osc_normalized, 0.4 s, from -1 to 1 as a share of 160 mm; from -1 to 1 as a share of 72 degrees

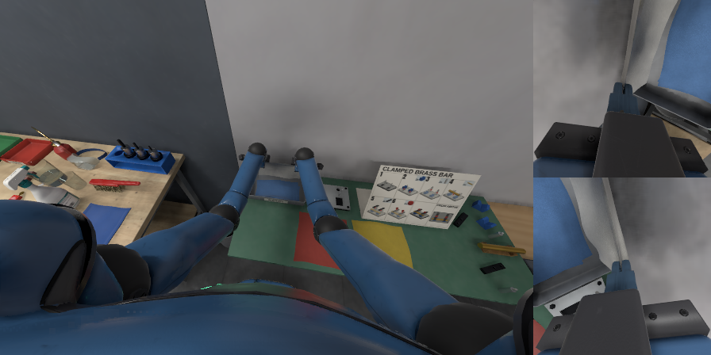R 727 -69 993, 50 0 -87, 87 -1 50, 2. L 727 127 993, 50 0 -87, -87 1 -50, 2. Base. Head 9 54. Camera 102 11 1731, 57 9 -81, 15 -99 0

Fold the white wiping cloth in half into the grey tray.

[0.000, 0.000, 0.000, 0.000, 0.000, 0.000, 0.98, 0.000, 0.000, 0.000, 0.000, 0.000, 0.000, 1.00, 0.000, 0.000, 0.000, 0.000, 0.000]
